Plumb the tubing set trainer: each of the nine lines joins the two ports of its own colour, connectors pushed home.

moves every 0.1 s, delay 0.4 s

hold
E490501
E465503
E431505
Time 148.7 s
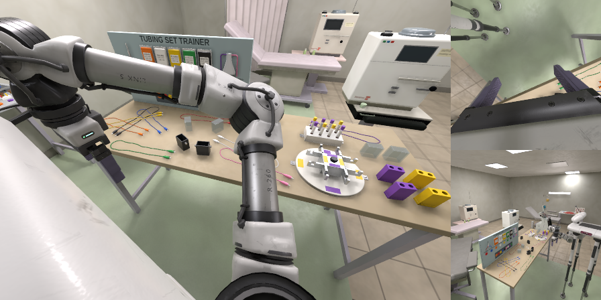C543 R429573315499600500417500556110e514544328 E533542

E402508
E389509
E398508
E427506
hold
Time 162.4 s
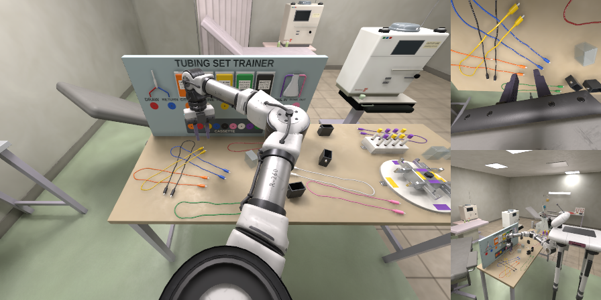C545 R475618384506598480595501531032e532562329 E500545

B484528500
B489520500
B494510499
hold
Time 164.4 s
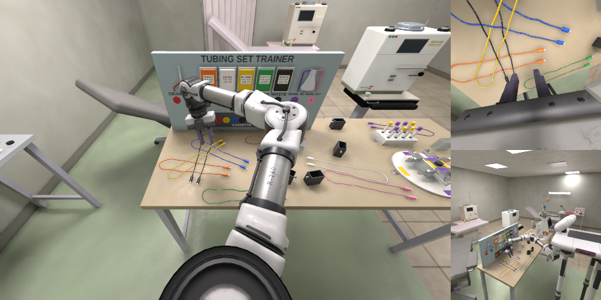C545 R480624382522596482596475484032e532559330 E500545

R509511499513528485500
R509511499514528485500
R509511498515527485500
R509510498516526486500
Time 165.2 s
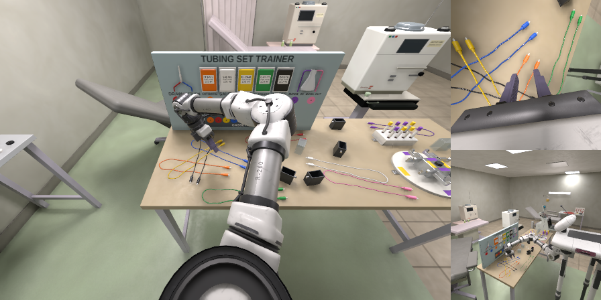C545 R488633381549586487540465415032e525556332 E500545

R506514499518521488500
R506517499515517490500
R504519499510510494500
R502520499
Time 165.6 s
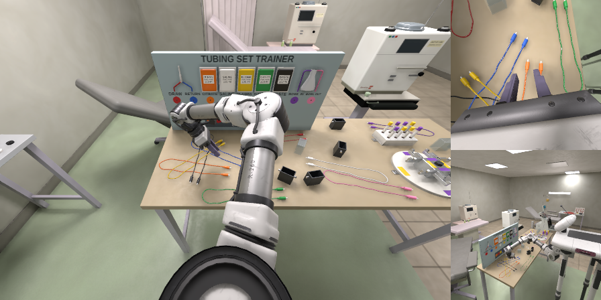C545 R490637380559580489507482402032e522556333 E500545

R501514500
hold
hold
hold
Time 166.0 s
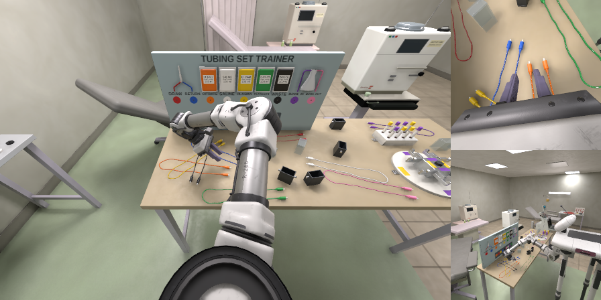C545 R493644380566574490486500401032e518560335 E500545

hold
R508507497500502500500
R516515494500504500500
R521523492500506500500
R519525493500506500500
R512523496
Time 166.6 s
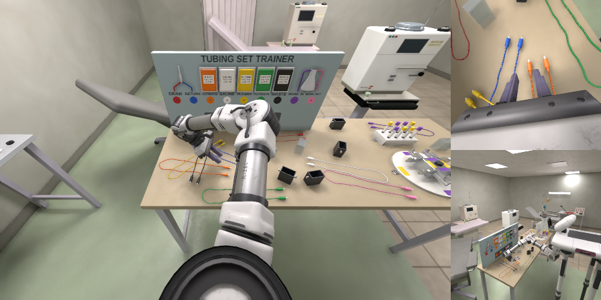C545 R493646380566575491486500401032e519562335 E500545

R505518498
R501510499
hold
hold
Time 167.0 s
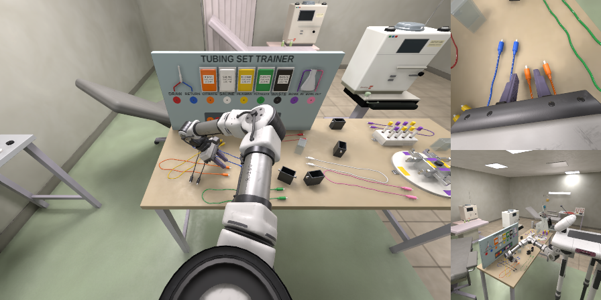C545 R499654377565574486479500402032e522566335 E500545

hold
hold
R500501499
R499498499500500501500
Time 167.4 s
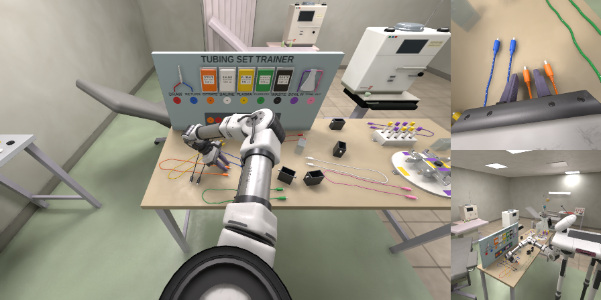C545 R501657377566574485478500402032e523568336 E500545

R499501499
R499506500
R500507500
hold
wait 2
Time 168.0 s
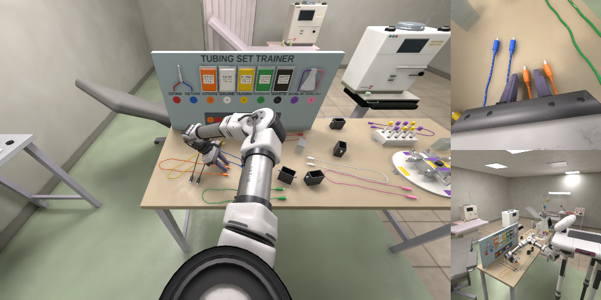C545 R500657376565574485478500402032e523567335 E500545

hold
R500509500500500501500
R500510500
hold
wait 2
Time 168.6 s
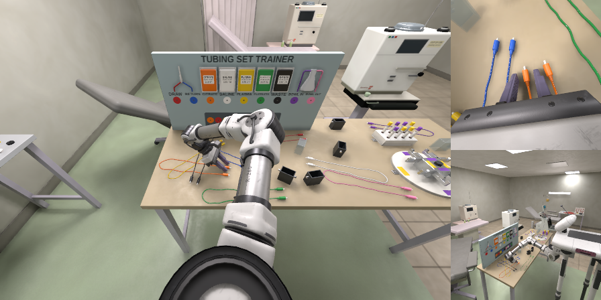C545 R500657377566574485478500402032e522568336 E500545

R500509500500500501468
R500508500
hold
hold
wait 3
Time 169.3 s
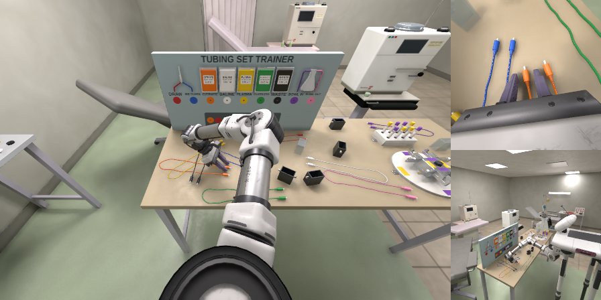C545 R500657377566573485478500402032e522568336 E500545

hold
hold
R501492501
R500475498
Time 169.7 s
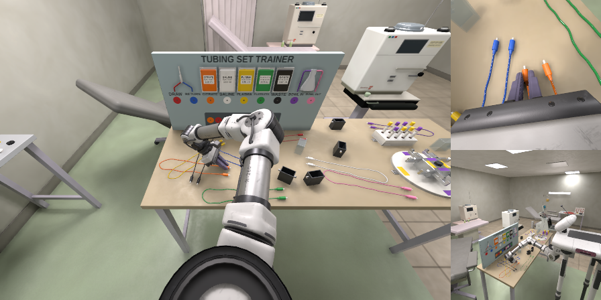C545 R500657377566574485478500403012e522568336 E500545

R497459486500498502500
R493456469499495503500
R485470454498490506500
R477485447497486508500
R467484450496483508500
R460471459496482508500e501480492
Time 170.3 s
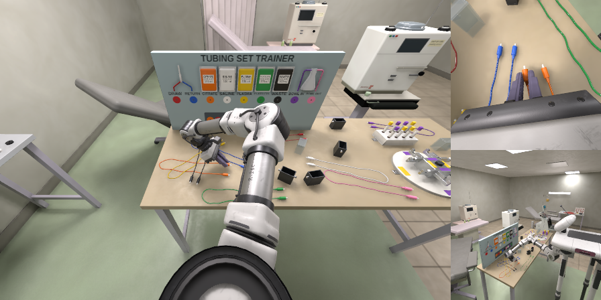C545 R499646373564575486480500402012e527557332 E500545

R455459471497482508500e495478493
R455453479498481508500e491477493
R455449487499480507500e488476493
R457447493499480506500e491491499
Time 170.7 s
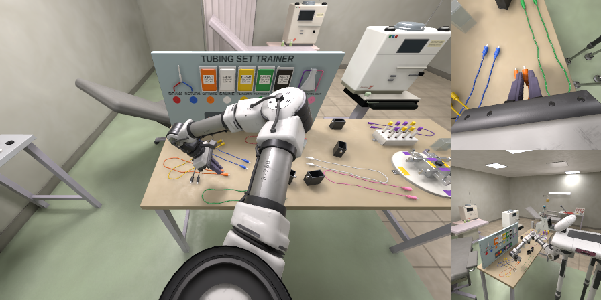C545 R491639356559581495497496400012e531550327 E500545

R459445500499480505500e491495501
R462445506500481505500e489491499
R466447512501482504500
R471454516501484503500
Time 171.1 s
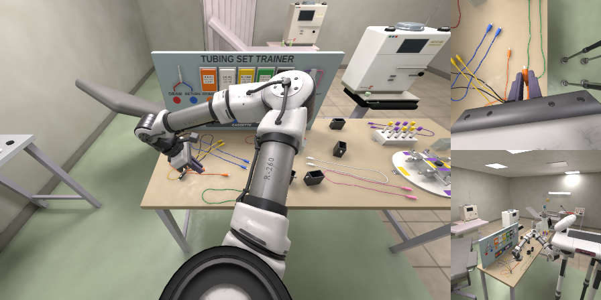C545 R471618346548587509527495404012e527540325 E500545

R479467519501487502500
R486481519502490501500
R493492513
R497497505501498501500
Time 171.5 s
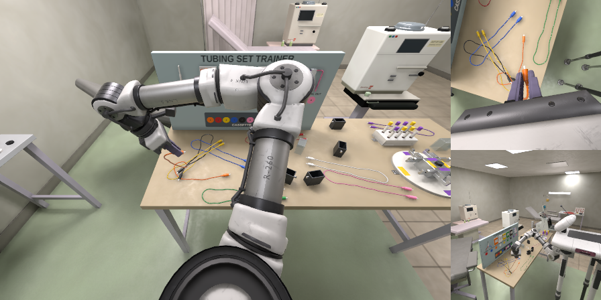C545 R457596349539590521551497414012e522535324 E500545

R500500501
hold
hold
hold
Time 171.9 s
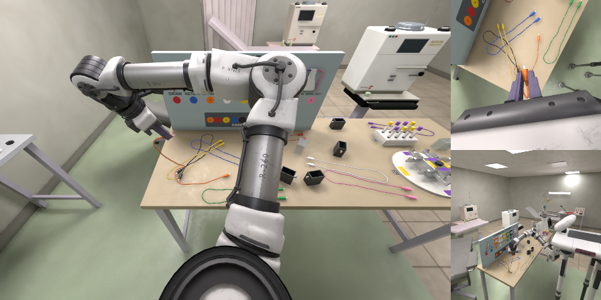C545 R452589356535590526561500421012e520534324 E500545

hold
R499500498
R494499492
R488498485
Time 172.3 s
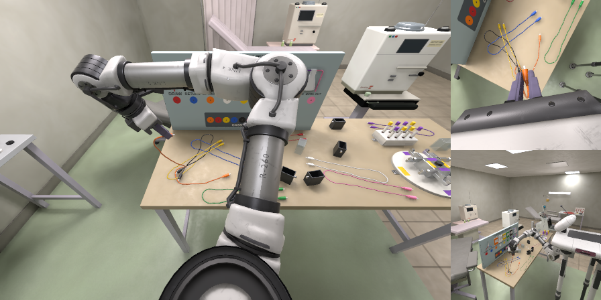C545 R452589356534590527561500421012e520534324 E500545

R481496477
R477496471
R474496467
R473496466e474496502
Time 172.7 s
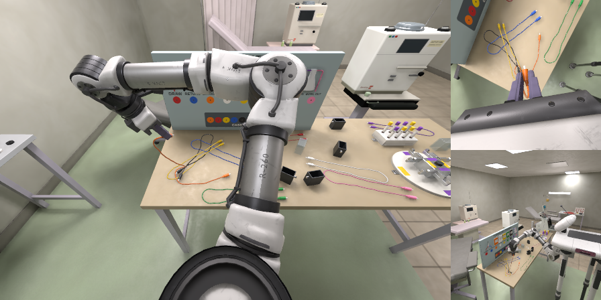C545 R451589355534590526561500421012e520534324 E500545

R473496466499500500500
R474496467
R474495467
R474495468
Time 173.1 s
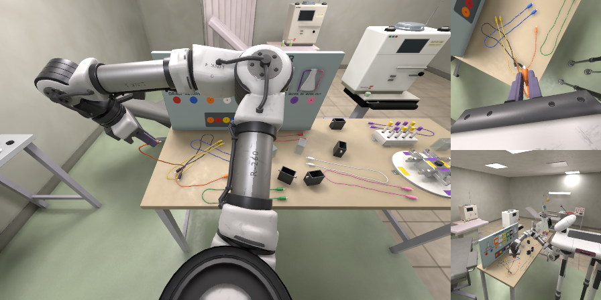C545 R441587342535590527561500421012e509531324 E500545

R476496471
R480497475
R485498481
R490498487
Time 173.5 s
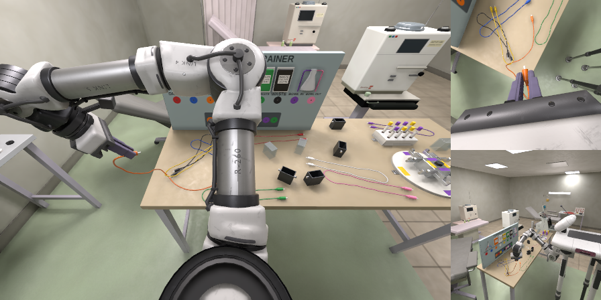C545 R431585330535590526561499421012e501529324 E500545

R495499493
hold
hold
hold
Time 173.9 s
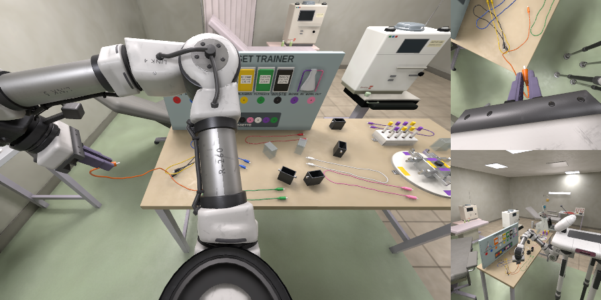C545 R423584320535590526561499421012e491528323 E500545

R504505514e506507506
R508510530e513512510
R513515546500498500500
R515518554500494501500
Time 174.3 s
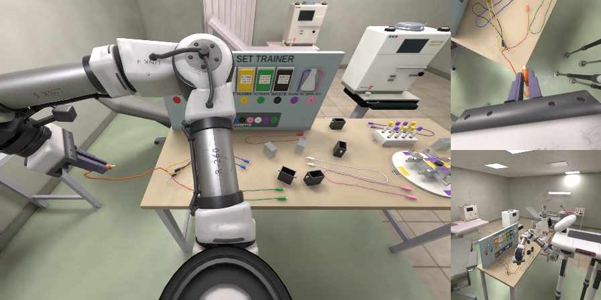C545 R422584318535590526561499421012e489528322 E500545

R517520559501490501500
R517520562503487501500
R517520563504486501500
R517520563504485501500
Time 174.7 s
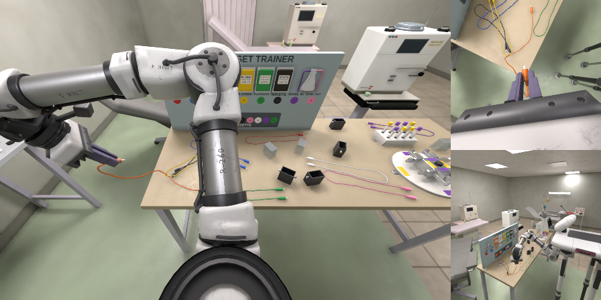C545 R425588331534590526562499422012e496533326 E500545

R517520562504485501500
R517521562504485500500e524521506
R518522561505485500500e525532509
R520523560505485500500e524533508
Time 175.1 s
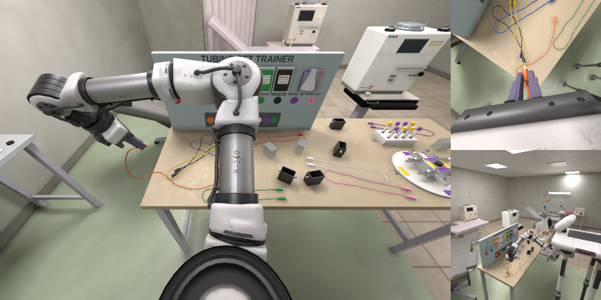C545 R431596353529590533573502432012e505538329 E500545

R523526558505485499500e525527504
R526528555506485499500
R531529550506485498500
R537529546507485498500
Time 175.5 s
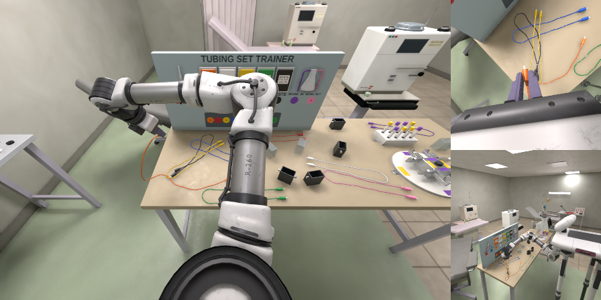C545 R439604377521588543586505448012e514547332 E500545

R542529543507486498500
R544529540507486498500
R544528540507487497500
R542529540507487497500
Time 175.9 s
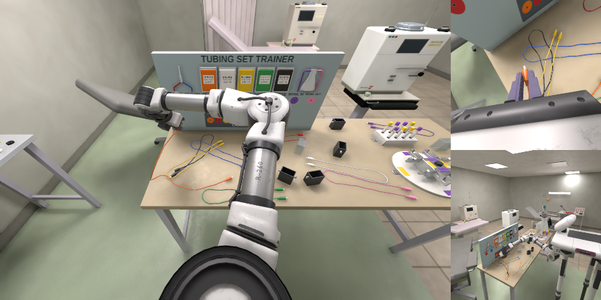C545 R451617401512584553595505470012e528559332 E500545

R533530541506488497500
R522529541506490497500
R510523540504494498500
R503516537502497499500
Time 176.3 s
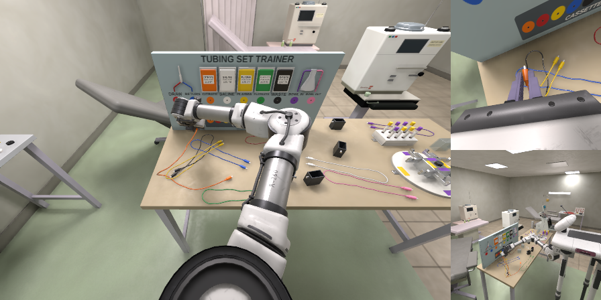C545 R466627416505579561599504486012e537565329 E500545

R499507530
R498502523
R498499513501500501500
hold
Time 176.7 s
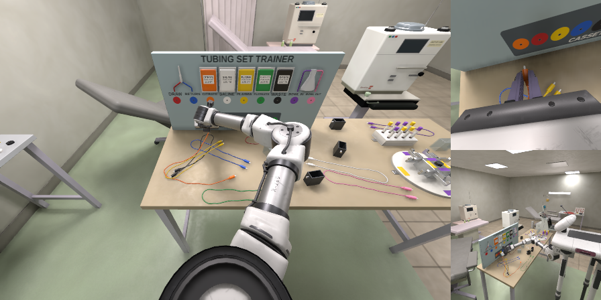C545 R477639434500574567600500500012e537576331 E500545

hold
hold
hold
R500499504
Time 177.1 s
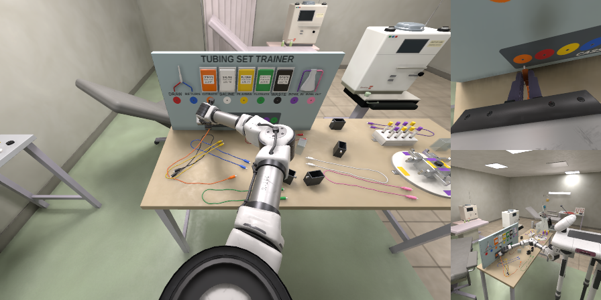C545 R477641442499574568600501501012e533578333 E500545

R500498507
R500498508
R500499506
R500500505
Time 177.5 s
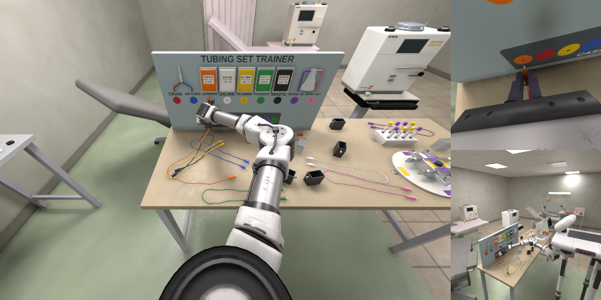C545 R477641442499573568600501501012e532578333 E500545

R500500504
R500500505
R500500506
R500501507
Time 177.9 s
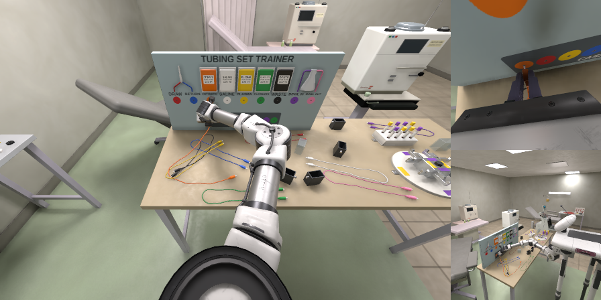C545 R477640445499574568600501501012e531578333 E500545

R500501508
R500501508
R500501508
hold
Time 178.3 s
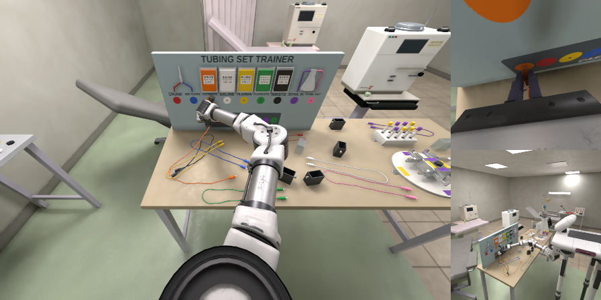C545 R477640446499574567600501501012e529579334 E500545

hold
R501502508506500500500
R501503508508500500500e503501499
R500502509507499500500
R500502511
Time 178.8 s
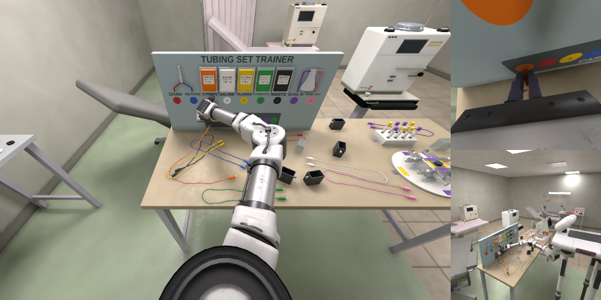C545 R477640446499575566600501501012e528579335 E500545

R500502513
R500502514
R500502516
R500502517
